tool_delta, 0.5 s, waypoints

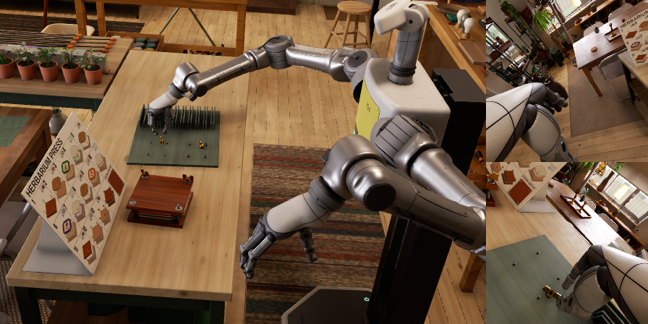R -244 1056 1767, 0 100 0, -94 0 -34, 5, tips 16 35 134, 17 66 135, 7 47 80, -11 43 71. L 104 699 743, 0 100 0, 97 0 26, 104, tips 9 10 133, 25 -112 135, 6 -113 135, -11 -113 131. Base. Camera 1107, 3 55 83, 100 -6 0

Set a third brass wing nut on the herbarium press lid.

R503501518500500498501t500501500i500499500m500500500r500500500 L500500500 B500500500
